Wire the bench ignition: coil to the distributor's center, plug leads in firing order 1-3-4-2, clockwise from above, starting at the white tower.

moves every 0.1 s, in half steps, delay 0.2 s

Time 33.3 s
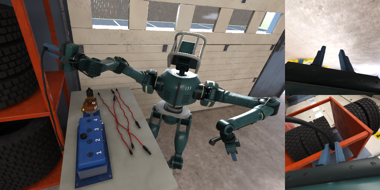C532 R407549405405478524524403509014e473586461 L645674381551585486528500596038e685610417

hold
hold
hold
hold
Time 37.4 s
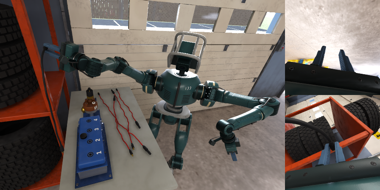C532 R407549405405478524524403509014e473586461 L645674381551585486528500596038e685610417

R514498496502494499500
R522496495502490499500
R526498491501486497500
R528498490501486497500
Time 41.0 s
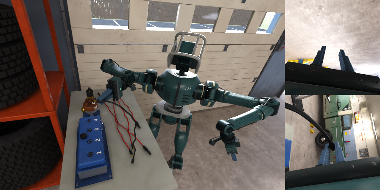C532 R461601389445519419492402482014e450603494 L645674381551585486528500596038e685610417

R458530579519520494500
R459532577519520494500
R461534576519520494500
R463536575520518496500
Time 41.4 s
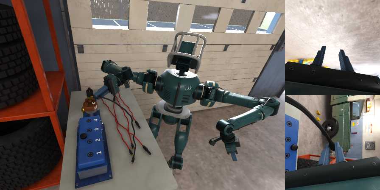C532 R452607406436533430485406469014e447610505 L645674381551585486528500596038e685610417

R464538573520518496500
R466540572519520494500
R470542570519520494500
R472544565520518496500
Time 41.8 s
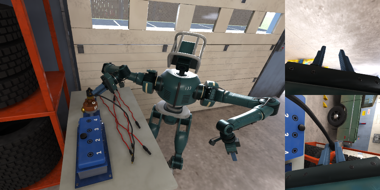C532 R444616423429545445476412458014e446618513 L645674381551585486528500596038e685610417

R476548561520518496500
R480550559519520494500
R481550556519520494500
R484548548517516495500
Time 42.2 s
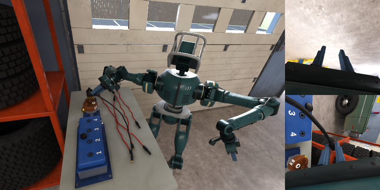C532 R438626438425555463466420450014e447626519 L645674381551585486528500596038e685610417

R488544542515514495500
R489536535512512497500
R492530527510510498500
R494528522509508496500e503496512
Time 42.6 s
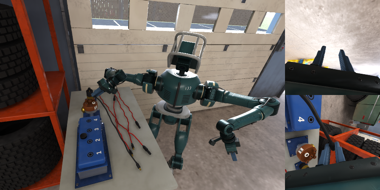C532 R434637449424562480457429445014e448632523 L645674381551585486528500596038e685610417

R496528521509508496500e502486514
R498524516507508497500e503488512 Le501500502
R500516511e502492505
R500508504502502499500
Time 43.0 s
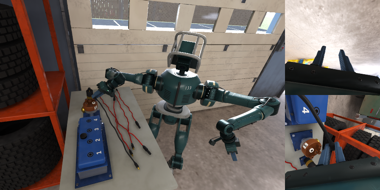C532 R433643455424565490451434443014e449632526 L645674381551585486528500596038e685610417

hold
hold
R500500500
hold
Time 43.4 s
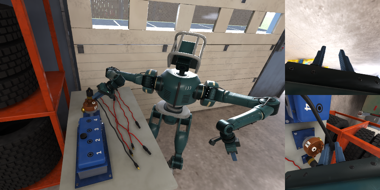C532 R433646456425565494449436443014e449631527 L645674381551585486528500596038e685609417

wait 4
R501500497 B500500499
B500500498
R502500495500498500500 B500500497
R503500492 B500500497
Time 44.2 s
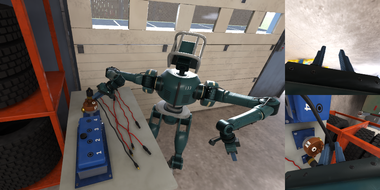C532 R433646456425565494449436443014e449631527 L645674381551585485528500596038e685609417

R502500490500498500500 B500500496
R503500488 B500501494
R503500488500498500500 B500501493
R504500485500496500500 B500500493
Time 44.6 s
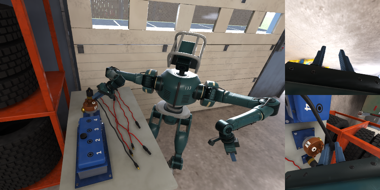C532 R433646456424565494449436443014e449631527 L643674380551585485529500596038e684609416

R505500482500496500500 B500500492
R505500482500496500500 B501500491
R506500480500496500500 B501500490
R506500478500496500500 B500500489
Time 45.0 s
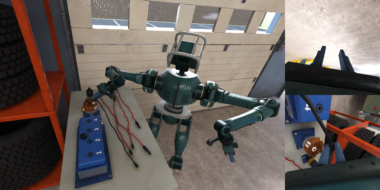C532 R433646456424565494449436443014e449629527 L640674379551585484531500595038e682609413

R507500475500494500500 B500501488
R508500474500494500500 B500501487
R509500472500494500500 B501500486
R508500473500494500500 B501500486
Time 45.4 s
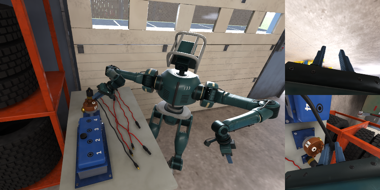C532 R433646456424565494450436442014e449628527 L636674376550585482535500594038e679609410

R507500471499494498500 B501500485
R510500469499494498500 B500501484
R512500467500492500500 B500501483
R511500465500492500500 B501501483
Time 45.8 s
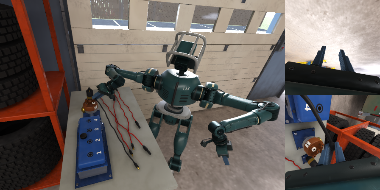C532 R433646456425565494449436443014e448626528 L631674374549585480539500592038e675609405

R511500465500492500500 B501500482
R512500462500492500500 B501500481
R512500462498492501500 B501500480
R511500460498492501500 B500501480
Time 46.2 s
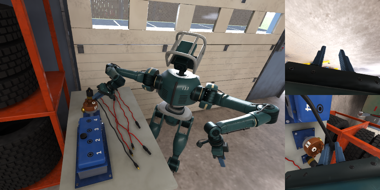C532 R433646456425565494450436442014e449624528 L624674371548585477544500590038e670609400

R513500459500492500500 B500501480
R515498459500492500500 B501501479
R514500457500490500500 B501501478
R512502458499490498500 B501500478
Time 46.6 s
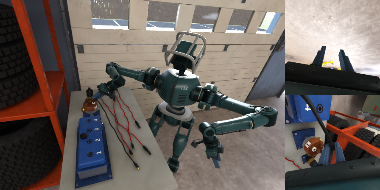C532 R433646456424565494450436442014e449622529 L616674368546585474549500587038e664609394

R514500457499492498500 B501500478
R513500455500492500500 B501501478
R515500454500490500500 B501501477
R515498454500490500500 B501501476
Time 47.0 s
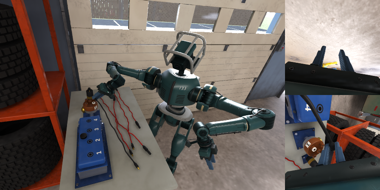C532 R433646456425566494449436443014e450621530 L607674365545585471555500583038e657609388

R515500454500490500500 B501501476
R514500452498490501500 B501500476
R516500452498490501500e499488463 B501500476
R514500452500490500500 B500501476
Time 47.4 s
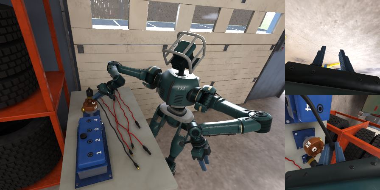C532 R433646456425565494449436442014e452619530 L597674363542585468561500579038e649609382

R516500452500490500500 B500501476
R516500452500490500500 B501501476
R514500452500490500500 B501501475
R514500452500488500500 B501501475
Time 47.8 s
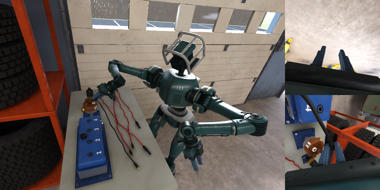C532 R433646455424565494449436442014e454617531 L587674362540585464567500574038e640610377

R516500452498488501500 B501500475
R516500452497490499500 B501500476
R514500452499490498500 B501501476
R516500452500490500500 B501501476
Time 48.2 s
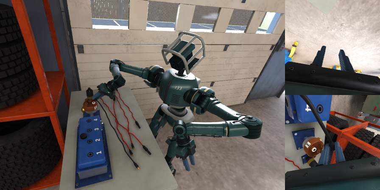C532 R433646456424565493450435442014e456616532 L577674361537585461573500569038e631610372

R516500452500490500500 B501501476
R515500454500490500500 B501501476
R513500455500490500500 B501501477
R515498454500490500500 B501500477
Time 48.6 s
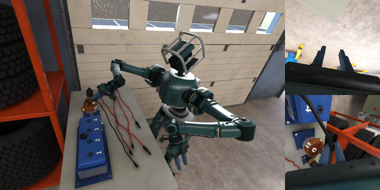C532 R433646455425565493450436442014e459616532 L567674362534585459578500563038e621610368

R515500454500490500500 B501500477
R514500457500492500500 B501501477
R514500457500492500500 B501501478
R514500457498492501500 B500501479
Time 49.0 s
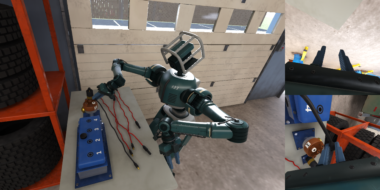C532 R433646455424565493450436442014e461615533 L557674363531585456582500557038e612610365

R513500459498490501500 B500500479
R514500461500490500500 B501500479
R512500462499492498500 B501501480
R511500460499492498500 B501501481
